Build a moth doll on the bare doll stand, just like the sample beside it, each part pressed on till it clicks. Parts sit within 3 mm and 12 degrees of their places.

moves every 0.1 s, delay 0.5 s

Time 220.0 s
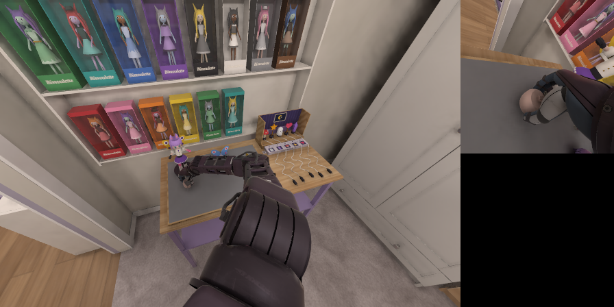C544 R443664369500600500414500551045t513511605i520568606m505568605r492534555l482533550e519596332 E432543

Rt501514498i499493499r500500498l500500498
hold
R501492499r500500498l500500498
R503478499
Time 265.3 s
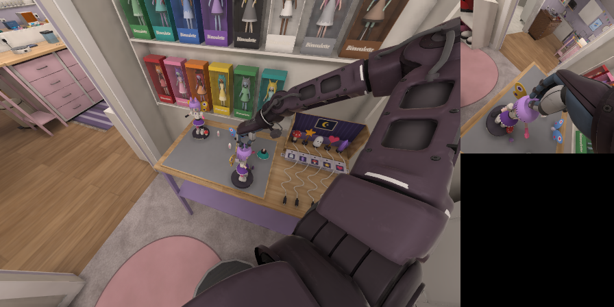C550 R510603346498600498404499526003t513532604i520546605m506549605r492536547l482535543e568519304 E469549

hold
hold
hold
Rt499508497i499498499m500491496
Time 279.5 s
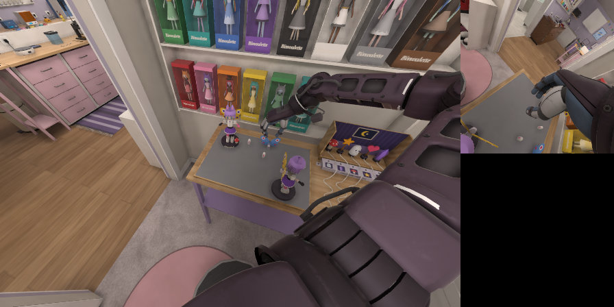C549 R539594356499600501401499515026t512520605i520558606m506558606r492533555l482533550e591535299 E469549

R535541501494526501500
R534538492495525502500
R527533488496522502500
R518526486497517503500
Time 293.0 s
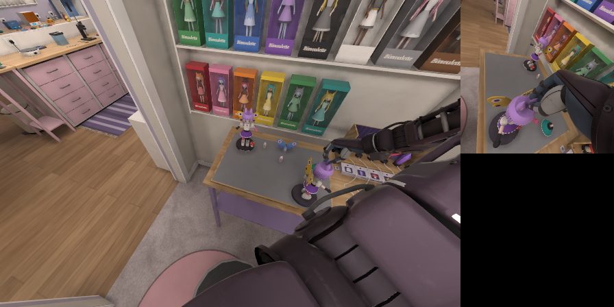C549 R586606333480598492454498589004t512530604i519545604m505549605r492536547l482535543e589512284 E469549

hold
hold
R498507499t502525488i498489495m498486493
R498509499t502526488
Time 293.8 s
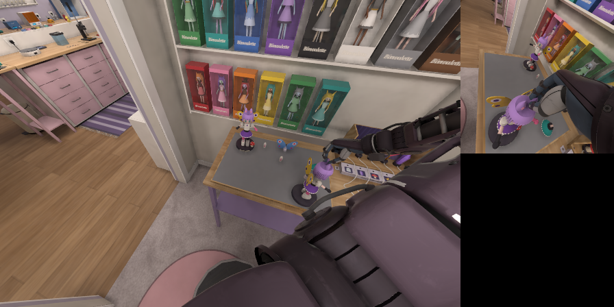C549 R586607334480598492454497589003t512531604i520544604m505549605r492536547l482535543e590512284 E469549

hold
hold
R499510500
R498512500t505521489m505483492
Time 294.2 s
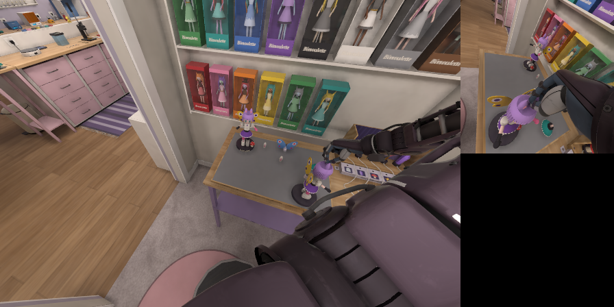C549 R586607334480598493454497589000t511533603i518538602m508552605r492536547l482535543e590513284 E469549

Rm505484493
hold
hold
hold
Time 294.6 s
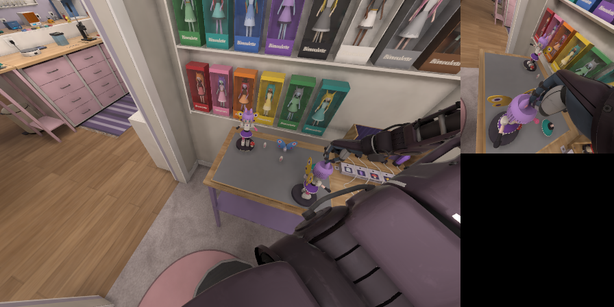C549 R586607334480598493454497589000t511536602i518538602m499550605r492536547l482535543e590513285 E469549

R496513500
R496515499t504519490i497493496m503481491
R496516499
hold
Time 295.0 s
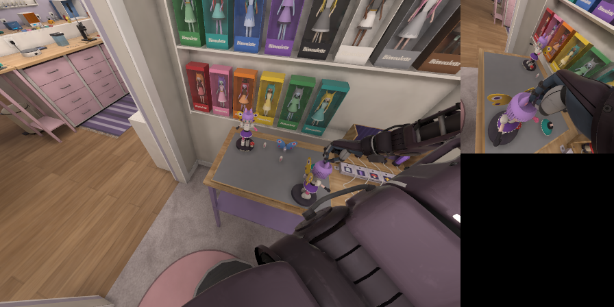C549 R586608334481598494454497589000t512539601i520539603m501552606r492536547l482535543e590514285 E469549

hold
Rt504513493i498494497m503481491
Rt503508496i498496498m504483493r500500501
R499512498t501504498i499498499m504492497r500500501
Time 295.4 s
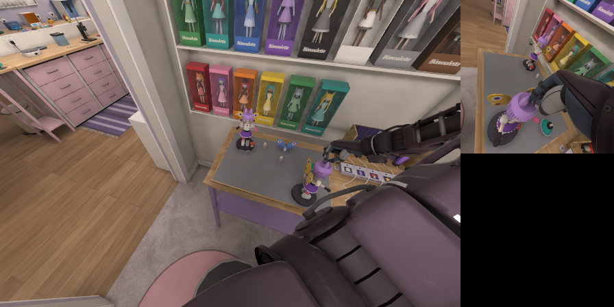C549 R586608334481598494454496589000t512539601i520540603m501553606r492536547l482535543e591514285 E469549

R498508499t501500500i500499500m499508504r500500499
R497505499t500498500i500501500m498510504r500500499
R497502498t501496501i500504500m498512504
R498500498t501499500i500501499m498509504
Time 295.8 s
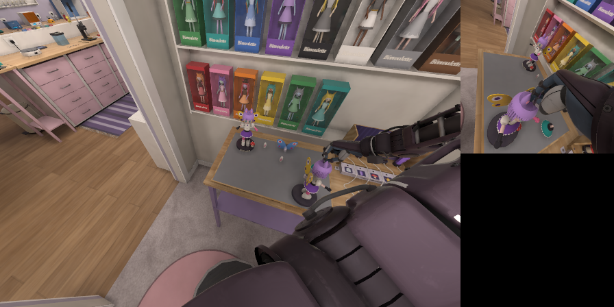C549 R586609334480598494454496589000t512541600i519540603m502545603r492536547l482535543e591514284 E469549

R498499499t501497500i500501499m498510503
R497498499t500487502i501511500m500515502r500499501l500500502
R498497499t501485504i499514501m502516502r500499505l500499503
R498496499t501487503i499514501m503513501r500499504l500498505
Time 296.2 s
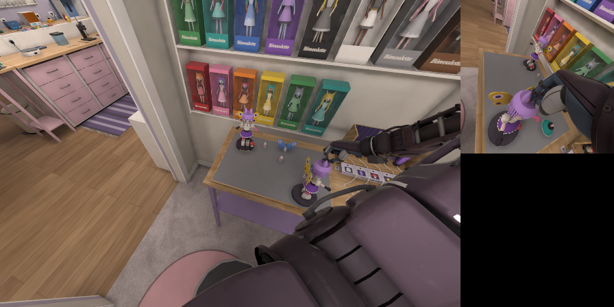C549 R586608333480598493454497589000t511539600i520544604m502549603r492536547l482535543e590513284 E469549

R499496500t501491502i498511501m504505500l500499502
R498497501i497508500r500498503l500500501
Rm504499499l501500501
Ri498505501m504497499
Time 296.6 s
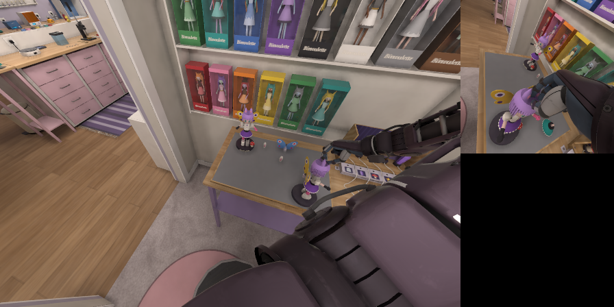C550 R585607332480598492454498589017t512529602i521554604m501563606r492535549l482534544e589512283 E469549

Rm504496499r500501503l501500503
Ri499503501m502496499l500500501
Rm501497500r500501501l500500502
Ri501502501
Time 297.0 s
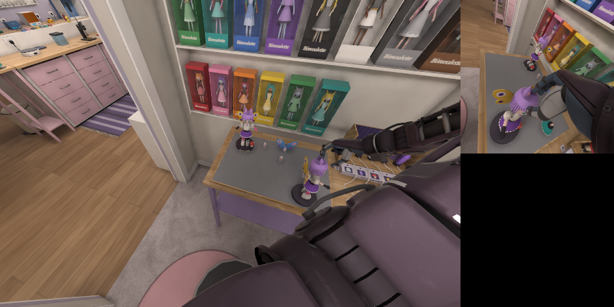C549 R586606332480598492454498589032t513520604i519561604m505568606r492533553l482533547e589511283 E469549

Ri501502501m501498500
Ri501502501m500498500
R499502499i501502501m499499501
R500501496i502502501m498499501
R502501493m499497500
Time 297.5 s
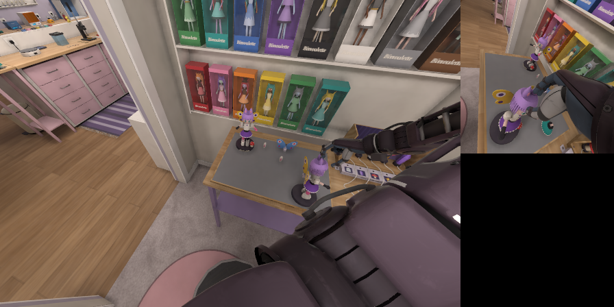C549 R586606333480598492454498589029t513520604i518561605m508563605r492534555l482533550e589511283 E469549

R504500492i502500500m499497500
R504500491i500498499
R505500491i500497499
R504500491
R504500492
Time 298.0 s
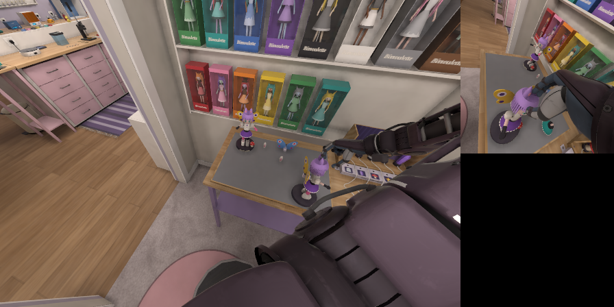C550 R586606331480598492454498589029t513520604i520562606m506561605r492534555l482533550e589511282 E469549

R502501494
R502501495
hold
hold
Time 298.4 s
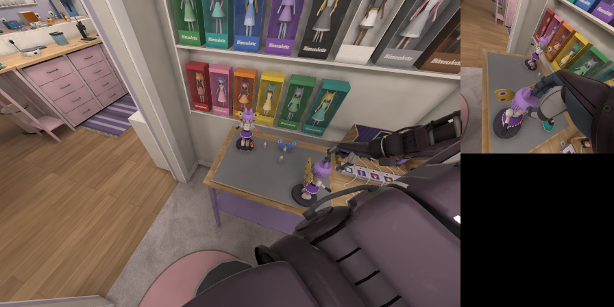C549 R588606328480598492454498589026t513520604i520559605m506559605r492534555l482533550e589511280 E469549

hold
hold
hold
R499494500
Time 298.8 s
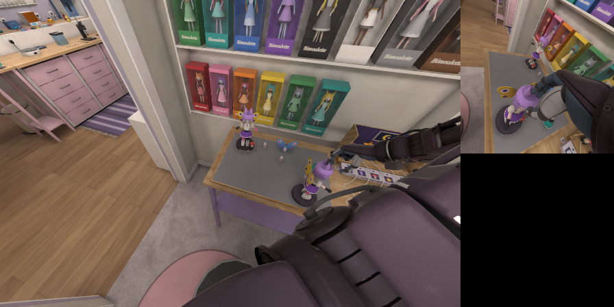C549 R590605326480598492454498589026t513520604i520559605m506559605r492534555l482533550e590510279 E469549

R499487499
R498482499
R497482500500499500500
R497485503502494498500
R496488506503488496500
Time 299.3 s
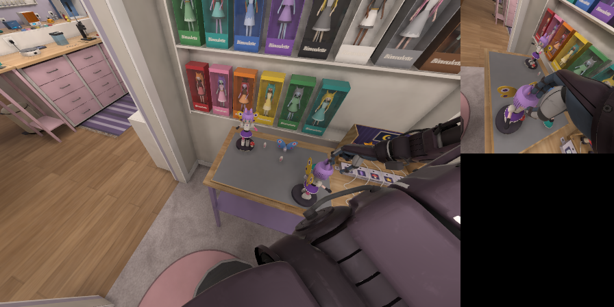C549 R590605326480598492454498589026t513520604i520559605m506559605r492534555l482533550e589510279 E469549

R495491507504484495500
R495492507504483495500
R495493506504482494500
R495494505504482494500
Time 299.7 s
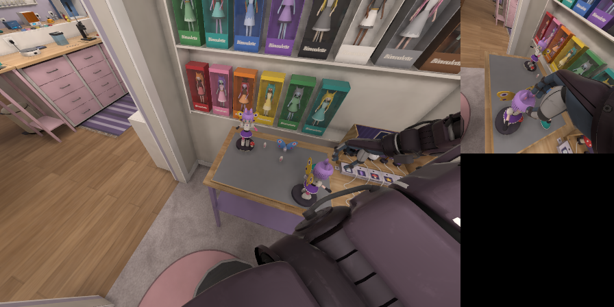C549 R590598326481598492451498587026t513520604i520559605m506559605r492534555l482533550e586505278 E469549

R496495504504483495500
R496495504505483495500
R496496503504485495500
R497497502503488496500
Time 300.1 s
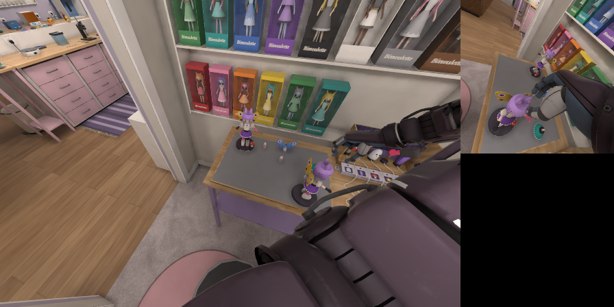C549 R588594329490599494433497574026t513520604i520559605m506559605r492534555l482533550e584504280 E469549

R498499501501493498500
hold
R498501499500499500500
hold
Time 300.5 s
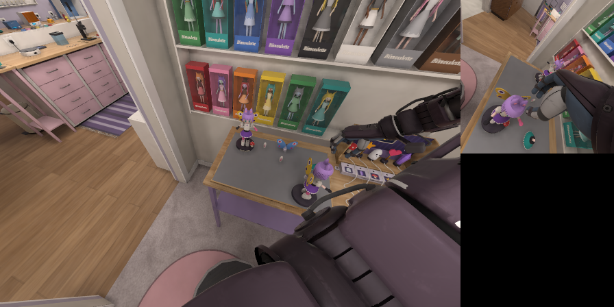C549 R587592330498600499417499556026t513520604i520559605m506559605r492534555l482533550e583503281 E469549

hold
R499501500t503501500i500504500m500501500
Rt524513498i501519500m500510502r500500504l500500501
Rt540530488i502538494m500528503r498508529l499500513
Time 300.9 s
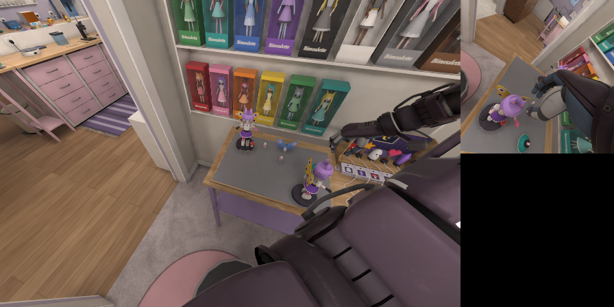C550 R587591331500600500414500551026t513520604i520559605m506559605r492534555l482533550e583503281 E469549

Rt538544474i502551479m499553492r495543545l493517533
Rt516550464m498552483r493579526l486554530
Rt494541469i500519486m498537479r495573500l485565509
Rt492522482i500509492r499541485l489547490
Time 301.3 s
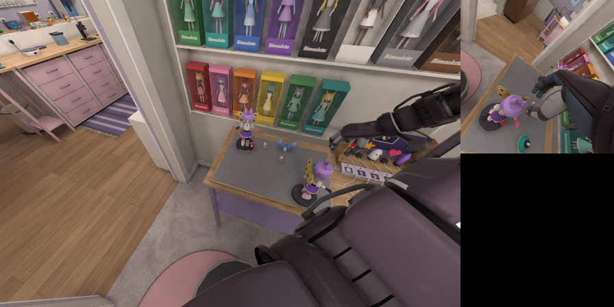C549 R587591331500600500414500551028t520523605i521566606m506561606r492534556l482533550e583503281 E469549

Rt492509494m500508492l497519489
Rt494503499i500503497m500503497r500508492l500507494
R497502500501504500500m500502498l501505495
R495504501503512500500l500503496
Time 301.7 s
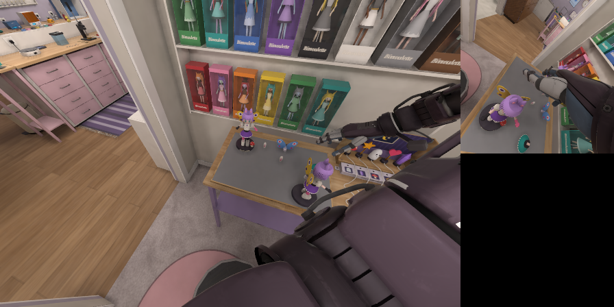C549 R587591331500600500414500551028t557578569i522615586m504621593r485604596l469581587e583503281 E469549

R493507502504519500500l500502497
R492510503505525501500
R493514503506528501500l500501498
R493518504506532501500
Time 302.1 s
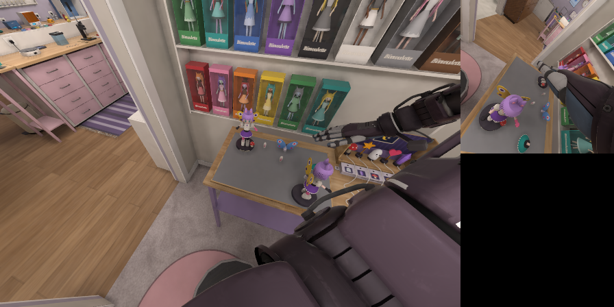C550 R587591331500600500415500552025t548587563i523620582m504628586r485620583l467602574e583503281 E469549

R494519504506531501500
R495518504505529501500
R495518503505527501500
R496519503505528500500e532564461
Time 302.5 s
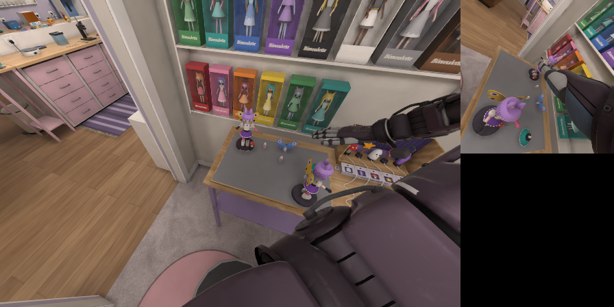C549 R585595332500600507435495576025t546587563i522620582m504629585r485621582l467602573e586503274 E469549

R495520505505530500500
R496520508506532500500
R496520508506531500500
R497518506506529500500
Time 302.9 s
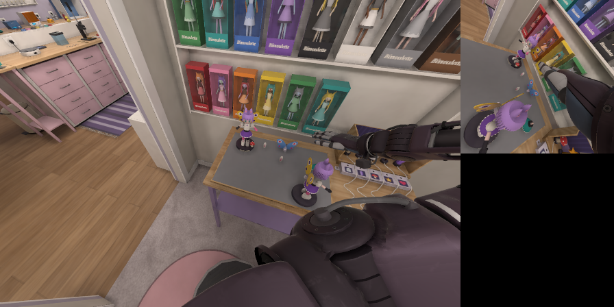C549 R583602334502599513471488595025t546587563i522620582m504629585r485621582l467601574e599518258 E469549

R499515505505526500500
R500511503504519500500
R500509502502511500500
R500506501501505500500
